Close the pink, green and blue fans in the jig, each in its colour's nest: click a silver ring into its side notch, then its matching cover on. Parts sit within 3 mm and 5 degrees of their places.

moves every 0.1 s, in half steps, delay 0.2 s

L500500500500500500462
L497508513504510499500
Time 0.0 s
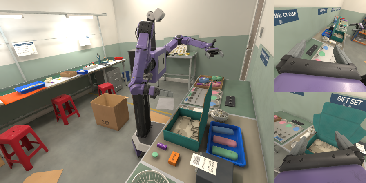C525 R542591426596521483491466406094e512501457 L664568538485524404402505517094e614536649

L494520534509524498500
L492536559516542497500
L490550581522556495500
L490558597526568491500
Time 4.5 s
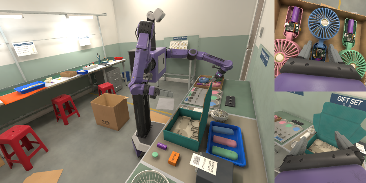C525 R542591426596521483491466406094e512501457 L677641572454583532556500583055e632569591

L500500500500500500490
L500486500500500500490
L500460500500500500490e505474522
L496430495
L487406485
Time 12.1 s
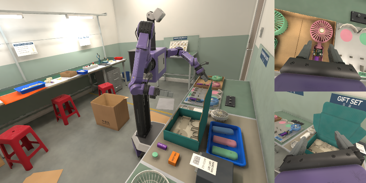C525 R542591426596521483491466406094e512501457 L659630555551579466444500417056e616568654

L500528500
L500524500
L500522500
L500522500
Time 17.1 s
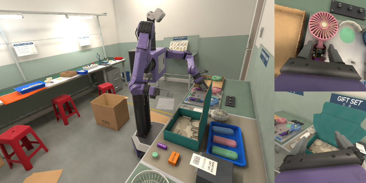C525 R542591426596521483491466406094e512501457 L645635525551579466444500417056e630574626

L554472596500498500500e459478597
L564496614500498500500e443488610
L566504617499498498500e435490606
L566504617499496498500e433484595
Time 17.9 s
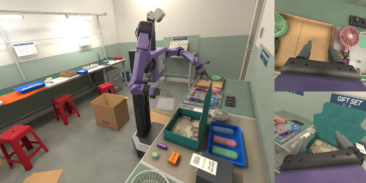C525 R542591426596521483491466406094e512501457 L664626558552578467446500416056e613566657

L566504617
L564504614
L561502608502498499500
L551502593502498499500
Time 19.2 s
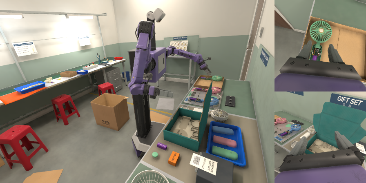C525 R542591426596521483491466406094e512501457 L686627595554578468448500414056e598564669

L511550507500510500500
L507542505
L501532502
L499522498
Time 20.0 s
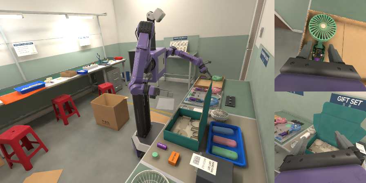C525 R542591426596521483491466406094e512501457 L687638595552578465444500417056e601565667

hold
L499506498
hold
hold
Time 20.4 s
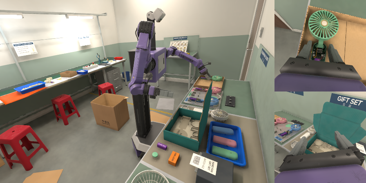C525 R542591426596521483491466406094e512501457 L687641595552578465444500417056e602566667

L500500500498500501460
L500500500498500501460
L500500500500500500460
L500500500500500500490
L500486500500500500490
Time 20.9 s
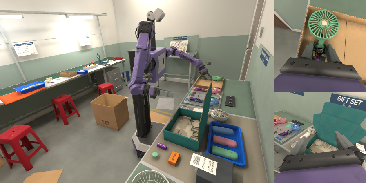C525 R542591426596521483491466406094e512501457 L687641595552578465444499417045e602566667

L500460500500500500490
L496428493
L486404480
L472410453
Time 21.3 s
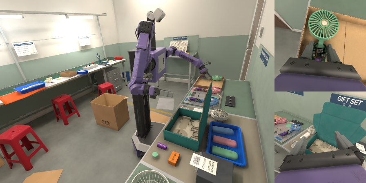C525 R542591426596522483491466406094e512501457 L687638595552578465444500417045e600565668

L454442423
L441476398
L434494386
L431498383
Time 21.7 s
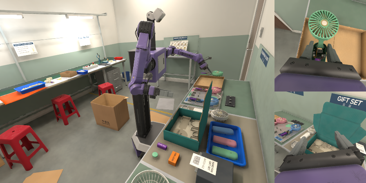C525 R542591426596521483491466406094e512501457 L681624587552578465444500417045e601564668

Re500500500 L429498384e556512458
L429498384e561514449
L429500384e565520438
L431500383
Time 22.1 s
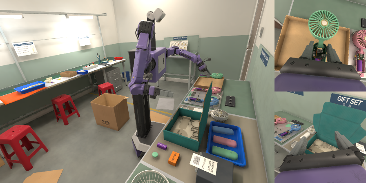C525 R542591426596521483491466406094e512501457 L669624567552578465444500417045e610565660

L431500383
L429500384
L429498384e565516394
L429498384e559518386
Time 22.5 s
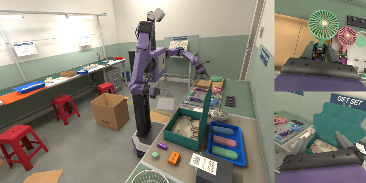C525 R542591426596521483491466406094e512501457 L657624547552578465444500417045e622568646

L432498385e551516377
L431498386e541512372
L431498386e531512365
L432504387499502498500e519514367
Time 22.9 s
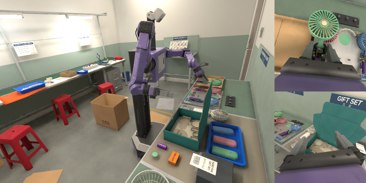C525 R542591426596522482491466406094e512501457 L644624527552578465444500417045e631571625

L434514393e507516371
L447530414e498520395
L465544446e493526433
L484546477e493526470
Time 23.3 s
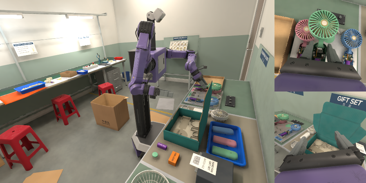C525 R542591426596521482491466406094e512501457 L632626508552578465444501417045e633573602

L496530495e495518491
hold
hold
hold
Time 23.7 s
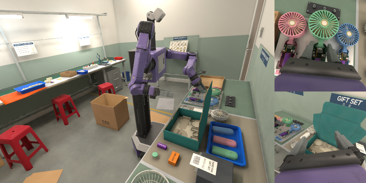C525 R542591426596521483491466406094e512501457 L629632503552578465444500417045e632577599

hold
L501516502
L501532502
L500538500500498500500
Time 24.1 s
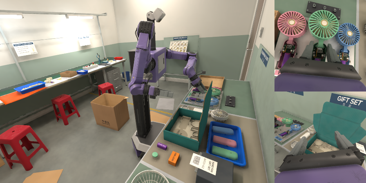C525 R542591426596521483491466406094e512501457 L629632503552578465444500417045e632577599

L500530500
L500522500
L498518501e497512500
L498512501e498512504
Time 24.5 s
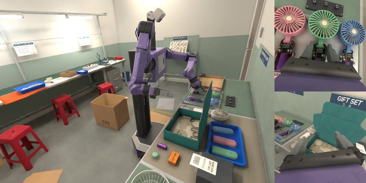C525 R542591426596521483491466406094e512501457 L629638503552578465444500417045e631579598

hold
hold
L500502500501500502500
hold
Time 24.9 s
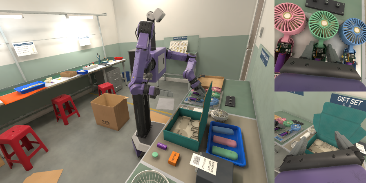C525 R542591426596521483491466406094e512501457 L629640503553577465444500417045e631580598

L500500500500500500500
hold
hold
hold
L500500500500500500511
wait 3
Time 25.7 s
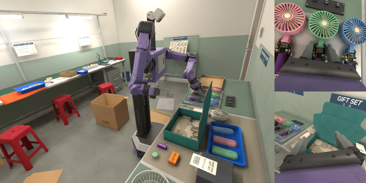C525 R542591426596521483491466406094e512501457 L629640503553577465444500417056e631580598

L500498500
L500482500501500502500
L500460500503500503500
L500432500e507468502
L500410500e508460504
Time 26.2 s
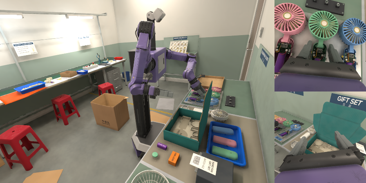C525 R542591426596521483491466406094e512501457 L629638503553577465444500417056e632579598

L499398498e508454504
L500394500e507452502
L500408500
L500426500
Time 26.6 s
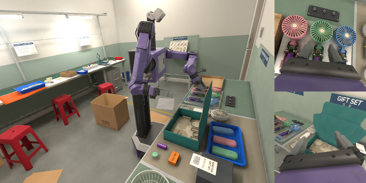C525 R542591426596521483491466406094e512501457 L629623503552578465444500417056e633571599

L500454500
hold
hold
hold
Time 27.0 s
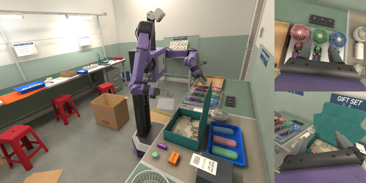C525 R542591426596521483491466406094e512501457 L629611503552578465444501417056e633566599

hold
R500494500 L500494500
R500482500e501482502 L500482500e500486500
R500466500e500466500 L500466500e500470500
R498448501e501450502 L500450500e500454500
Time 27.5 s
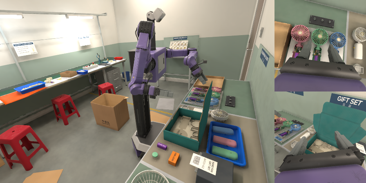C525 R542590426596521483491466406094e513501457 L629610503552578466444501417056e633565599

R498438501e503442510 L500438500e501442502
R498438501e503442510 L500438500e501442502
R501444502e501446504 L500444500e501446502
R501448502e500448500 L501448502e501448502
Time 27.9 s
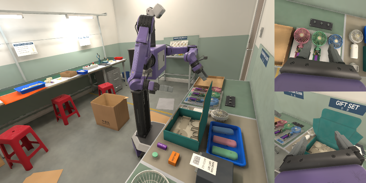C525 R542580426596521482491466406094e513491458 L629600503552578465444501417056e633556599

R502450499e499450498 L500448500e500448500
R500450500e499450498 L500450500e500450500
R500448500e500448500 L498448501e500448500
R500448500e500448500 L498450501e500448500
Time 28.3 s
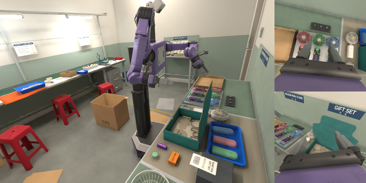C525 R542571426596522483491466406094e513482459 L629591503552578466444501417056e633547599

R500450500e500450500 L500448500e500448500
R500456500e498454494 L500456500e500454500
R500470500e493464485 L500468500e500466500
Re494480487 L500486500e498482501
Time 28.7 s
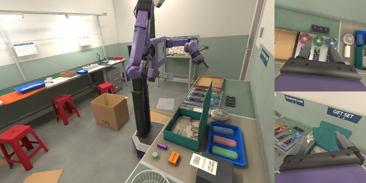C525 R542562426596521483491466406094e513473458 L629582503552578465444501417056e633538599

hold
hold
hold
hold
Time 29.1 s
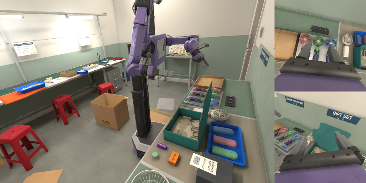C525 R542561426596521483491466406094e512471457 L629581503552578466444501417056e633536599

hold
B500500498
B500500488
B500500472
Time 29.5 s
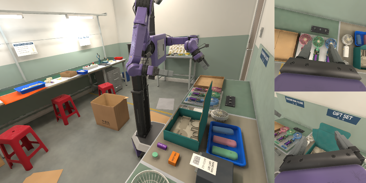C525 R542561426596521483491466406094e512471457 L629580503552578465444501417056e633536599

R497498500 B500500454
L496498495 B500500441
R493500498 B500500432
B500500427
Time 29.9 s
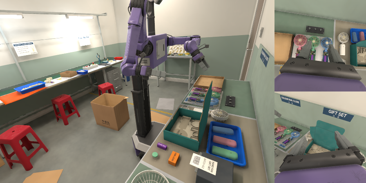C525 R527560424593522472480466408094e501471458 L622580491548578460435500424056e637536586

B500500427
B500500431
B500500439
B500500450
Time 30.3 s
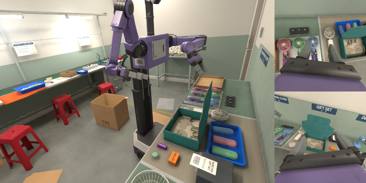C525 R498561425586521453462466414094e480471464 L606580470539578451421501439056e640536560

L501500502 B500500465
R503498500 B500500483
R506498501 L504500505 B506500500
L505500503 B518500516
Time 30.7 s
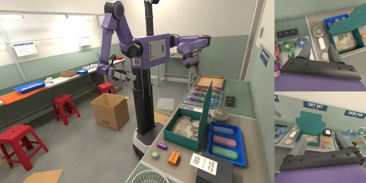C525 R483561428580521444453466419094e470471469 L595580461533578447415501448056e639535547

B534501529
R512504493 B548502540
R514504488 B557502545
L509506495 B558502546
